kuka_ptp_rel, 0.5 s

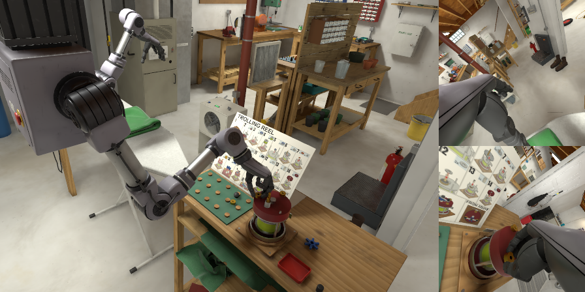R joints 14 7 103 -31 -95 27, 478 -420 160, -18 -26 -95, 74 -67 5, 16, tips 15 31 124, 22 63 125, 5 62 124, -12 42 56, -27 39 52. L joints 53 27 97 28 -112 3, 593 425 416, 0 0 -100, -100 0 0, 96, tips 15 12 123, 26 -105 124, 5 -106 125, -16 -106 122, -40 -102 103. Torso joints 804. Base. Camera -188 -868 805, 61 61 -51, 73 -68 7

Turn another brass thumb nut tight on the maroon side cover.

R: PTP_REL {A1 -1.67, A2 0.81, A3 2.76, A4 2.95, A5 2.13, A6 -4.41}
R: GRIP(20.4)
R: SET_thumb({thumb_x -0.6, thumb_y -9.0, thumb_z 2.4})
R: SET_index({index_x 0.0, index_y 5.6, index_z 1.6})
R: SET_middle({middle_x 0.0, middle_y 4.8, middle_z 1.5})
R: SET_ring({ring_x -0.1, ring_y -1.3, ring_z 1.1})
R: SET_little({little_x -0.2, little_y -0.3, little_z 1.7})
